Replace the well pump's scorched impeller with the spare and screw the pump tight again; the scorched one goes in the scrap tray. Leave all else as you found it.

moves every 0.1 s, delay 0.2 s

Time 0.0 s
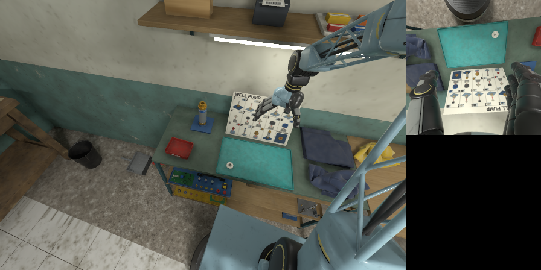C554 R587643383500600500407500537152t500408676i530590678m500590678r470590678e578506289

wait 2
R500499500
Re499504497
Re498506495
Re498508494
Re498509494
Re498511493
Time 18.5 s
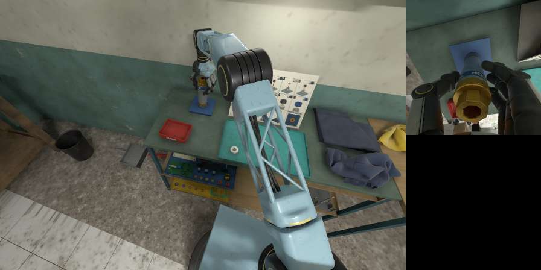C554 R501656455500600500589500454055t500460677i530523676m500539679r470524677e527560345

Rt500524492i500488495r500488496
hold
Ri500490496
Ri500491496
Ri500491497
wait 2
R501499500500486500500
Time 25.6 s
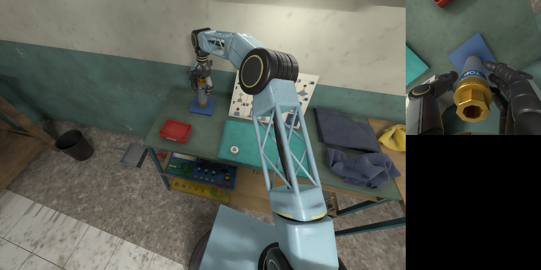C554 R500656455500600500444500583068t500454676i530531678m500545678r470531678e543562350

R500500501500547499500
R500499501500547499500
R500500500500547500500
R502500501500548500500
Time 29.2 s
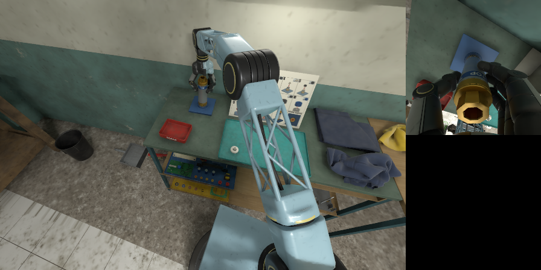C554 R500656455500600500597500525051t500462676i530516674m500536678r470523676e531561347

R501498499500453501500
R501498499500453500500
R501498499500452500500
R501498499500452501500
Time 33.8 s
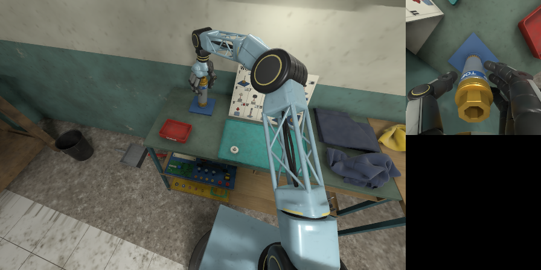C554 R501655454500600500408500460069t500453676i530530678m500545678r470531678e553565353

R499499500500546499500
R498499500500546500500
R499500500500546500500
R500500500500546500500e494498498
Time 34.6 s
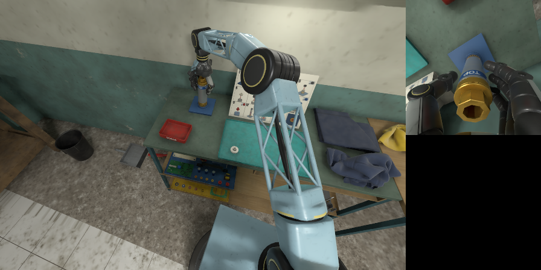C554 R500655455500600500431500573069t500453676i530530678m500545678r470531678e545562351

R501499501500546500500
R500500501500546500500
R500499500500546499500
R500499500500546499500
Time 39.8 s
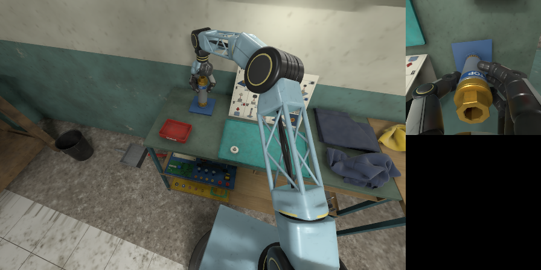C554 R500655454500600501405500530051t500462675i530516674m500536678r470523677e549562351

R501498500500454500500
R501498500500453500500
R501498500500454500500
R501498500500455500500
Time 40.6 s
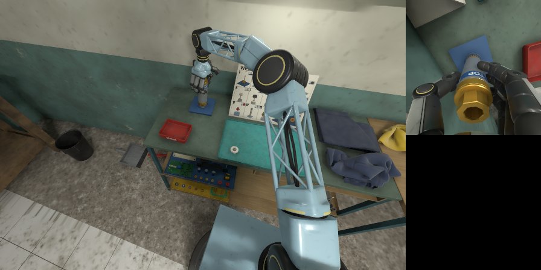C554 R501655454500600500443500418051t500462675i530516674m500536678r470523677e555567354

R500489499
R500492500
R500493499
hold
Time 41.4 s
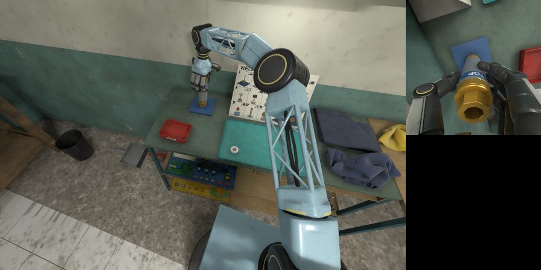C554 R501652454500600500447500415051t500462675i530516674m500536678r470523677e555566353

R501491500
R500484500e501499499
R500473499
R501466499
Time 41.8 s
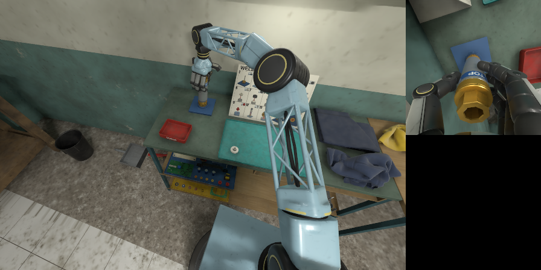C554 R501651454500600500447500415051t500462675i530516674m500536678r470523677e555565353

R500455500
R500447499
R500446499
R500452499
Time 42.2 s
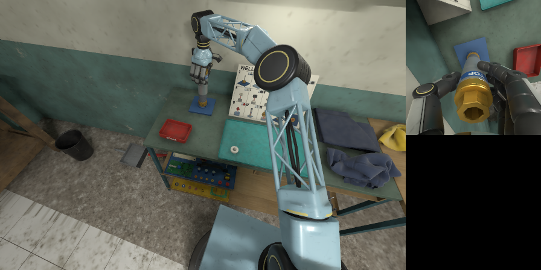C554 R501636454500600500447500415051t500462675i530516674m500536678r470523677e554563351

R501464498
R504476496
R512488490
R520497483500501500500
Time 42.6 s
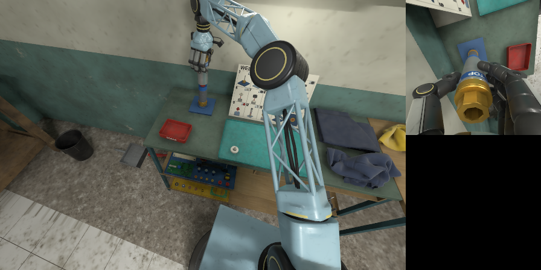C554 R501620454500600500447500415051t500462675i530516674m500537678r470524677e551559349

R529502474500503500500
R536504468500506500500
R543506464500510500500e546462469
R549507462500513500500
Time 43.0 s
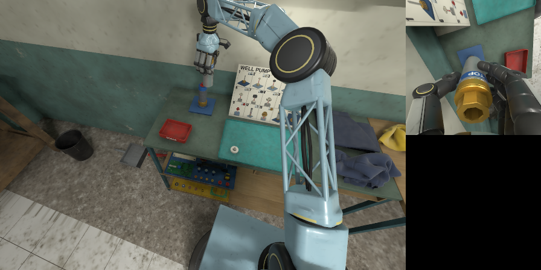C554 R510620446500600500444500417051t500462675i530516674m500537678r470524677e560550344

R553507461499515501500
R553506461499517501500
R554507464499518500500
R556507466499518500500
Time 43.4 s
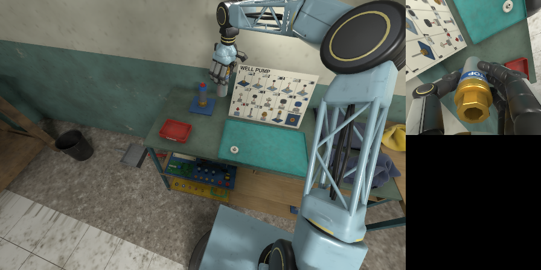C554 R529624432500600501430501429051t500462675i530516674m500537678r470524677e577535330

R557507468499518500500
R558507469499517500500
R558507471499517500500
R558507473499517500500
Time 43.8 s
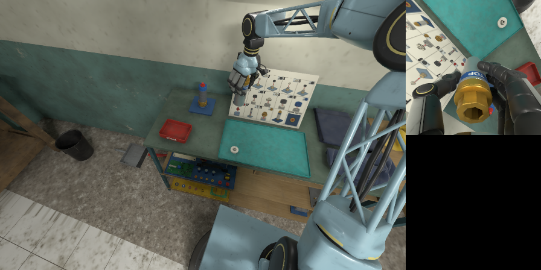C554 R552629418500600501414500449051t500462675i530516674m500537678r470524677e587524315

R560508474500518500500
R559508475500518500500
R560507475500518500500
R559507476499517500500
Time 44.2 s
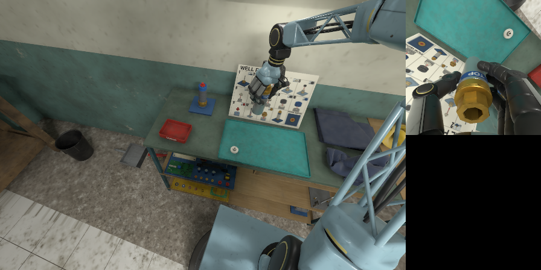C554 R576633407500600501404500472051t500463675i530516674m500537678r470524677e594517303

R560508476499517499500
R559508476500517499500
R558510476500517500500
R556515476500517500500e518502489
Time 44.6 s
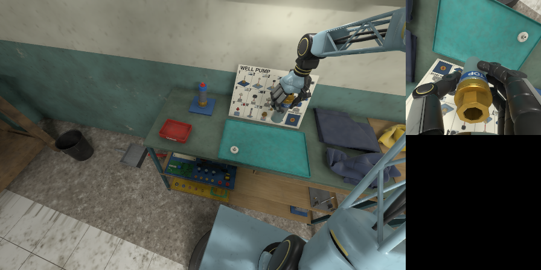C554 R597637399500600500400500493051t500463675i530516674m500537678r470524677e599515295

R547526481500514500500
R535535486500511499500
R520541491500507499500
R510543496
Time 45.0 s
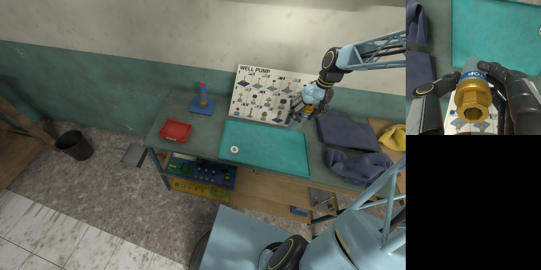C554 R621646389499600500402499518051t500462675i530516674m500537678r470524677e606515291

R504536498500501499500
R500527499
R498516500
R499510500
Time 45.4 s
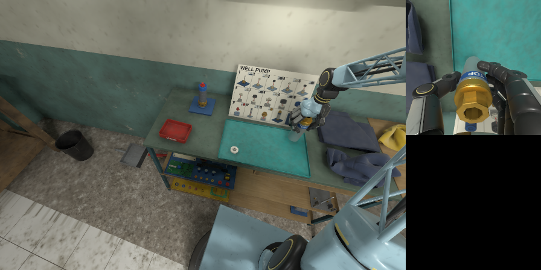C554 R626663387500600500403500523051t500462675i530516674m500537678r470524677e612521297

hold
hold
R500499500t500501499i500506499m500509500r500507500
Rt500488500m500510500
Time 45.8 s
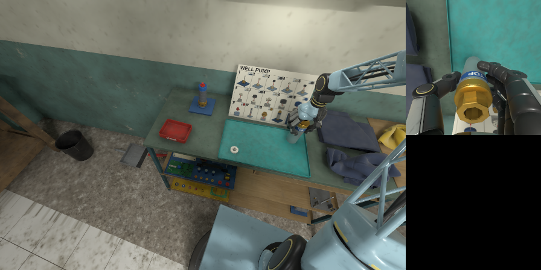C554 R626667387501600500403501523051t500463675i530516674m500537678r470524677e613523300

Rt500483500m500511500r500506499
R499499500t500481500i500505498m500509500r500506499
R500502500t500495500i500505498m500502500r500502500
Rt500505500i500507500m500498500r500500501
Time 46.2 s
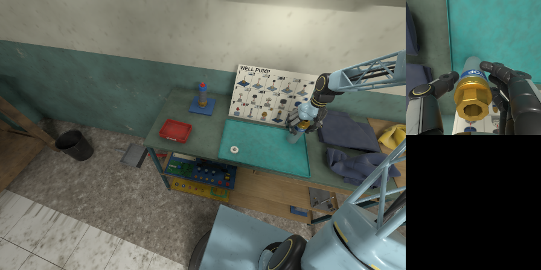C554 R626667387501600500403501523070t500453675i530522674m500546678r470530677e613523300

Ri500508503m500496500r500498501
Rt500505500i500502502r500498501
Ri500500502
Ri500499502
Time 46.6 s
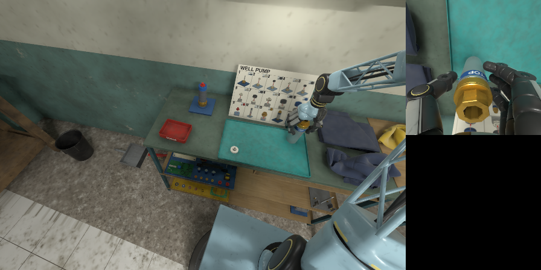C554 R626668388501600500403501523070t500453675i530529674m500546678r470531677e613523300

hold
Ri500501502
R500499500t500502500i500513502m500497500r500512500
R500491500t500501500i500514501m500498500r500513500
R500481500i500512501
R500466499r500506500
R500455500
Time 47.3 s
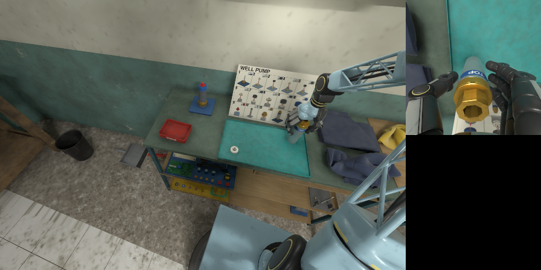C554 R626667387501600500403501523067t500454675i530535677m500544678r470535678e613523299

R499446500
R497444501
R489452506
R479465512
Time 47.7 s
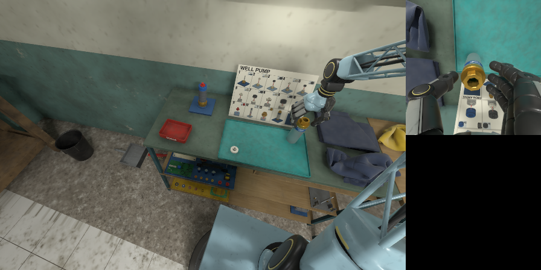C554 R626650387501600501403501523066t500454675i530543678m500543678r470543678e608517292

R465482520
R453493526
R444498531
R441498533
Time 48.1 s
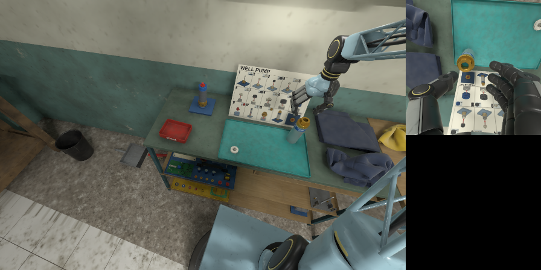C554 R618634392501600501403501523066t500454675i530543678m500543678r470543678e601513289

R440498533
R440499532
R440499533
R440499532
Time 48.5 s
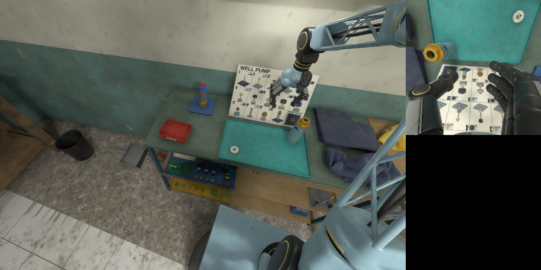C554 R598634403501600500403501523066t500454675i530543678m500543678r470543678e595516299

R440498533
R440499533
R440498533
R440499532e479521532
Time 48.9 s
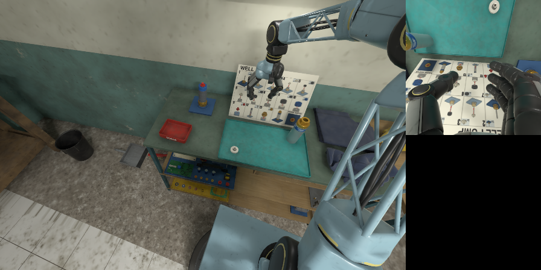C554 R573633416501600500403501523066t500454675i530543678m500543678r470543678e587521312

R440498532e477523532
R440499533501500501500e472525532
R440499533e467527532
R440499532e465530532
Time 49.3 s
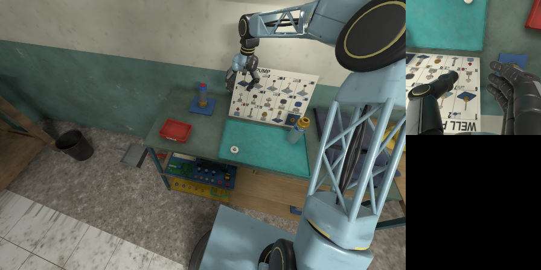C554 R545633431501600500403501523066t500454675i530543678m500543678r470543678e578530325

R441498532
R442499532
R448503529
R457509524
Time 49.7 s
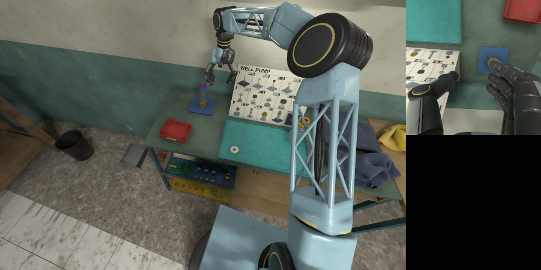C554 R524632442500600500403500523066t500454675i530543678m500543678r470543678e563542339

R472522516
R484534509
R494540504
R499536501
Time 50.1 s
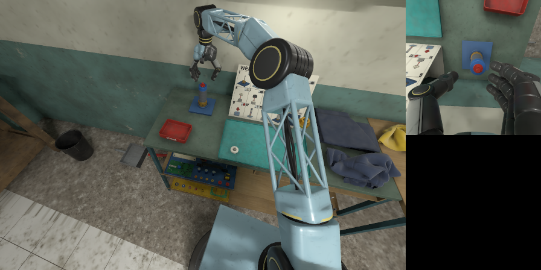C554 R503636454500600500403500523066t500454675i530543678m500543678r470543678e549557348

R501527499
R501516500
R500507500
hold
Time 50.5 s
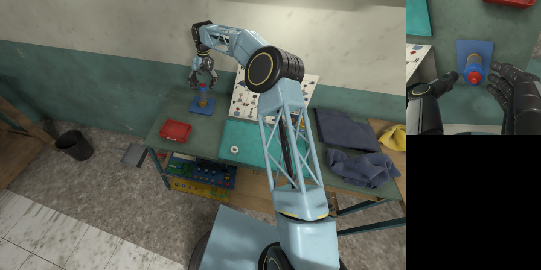C554 R501650455500600500403500523066t500454675i530543678m500543678r470543678e548562351

hold
hold
hold
R501505499t500501500i500498500m500499500r500499500
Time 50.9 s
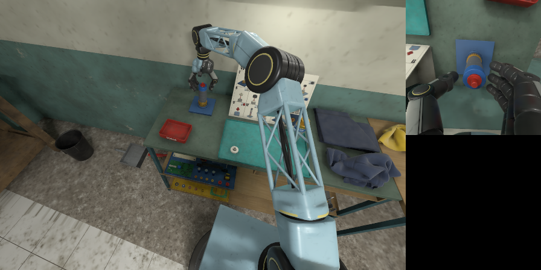C554 R501652455500600500403500523066t500454675i530543678m500543678r470543678e548562351

R501510499t500505500i500495500m500495500r500495500
R501512499t500508500i500491500m500492500r500492500
R500509500t500511500i500489500m500489500r500489500
R500505499t500507500i500499500m500494500r500494500
Rt500501500i500500499m500499500r500501500
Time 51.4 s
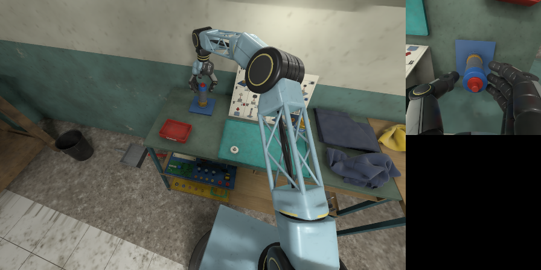C554 R501655455500600500403500523059t500457675i530539678m500540678r470540678e549563351

Rt500502499i500501499m500499499r500501499
Rt500505498i500497499m500497499r500499499
hold
Rt500507499i500495500m500494499r500496500
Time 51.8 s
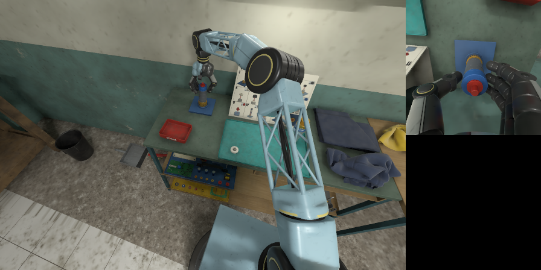C554 R501657454500600500403500523051t500463675i530535677m500537678r470536678e549563351

Rt500506499i500495500m500493499r500496500
Rr500496500
Rt500506499i500497500m500492499r500497500
Ri500498500m500491499
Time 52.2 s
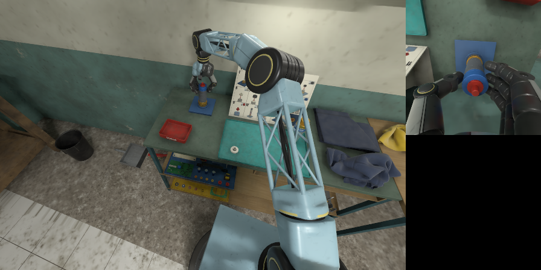C554 R501657454500600500403500523046t500467674i530531677m500537678r470532677e549563351

Rt500506499i500498500r500498500
Rt500506499i500498500m500490499
R500498500t500507499r500498500
R500492500
R500483500i500499500m500489498
R501473499
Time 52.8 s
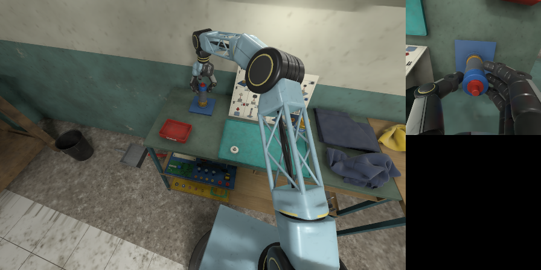C554 R501656454500600500403500523045t500468675i530527677m500536678r470528677e549563351

R502468497
R506474490
R510486481
R516502471
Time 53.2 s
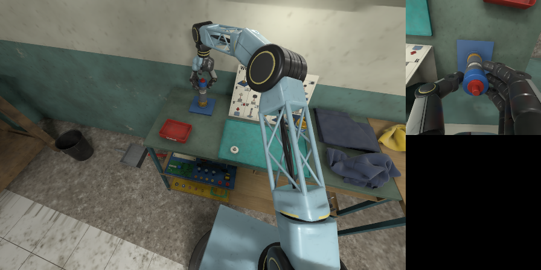C554 R502647454500600501403500523045t500468675i530526677m500537679r470527677e549560349

R521512462e527467479
R526520455e530466476
R530522452e529467474
R534524451
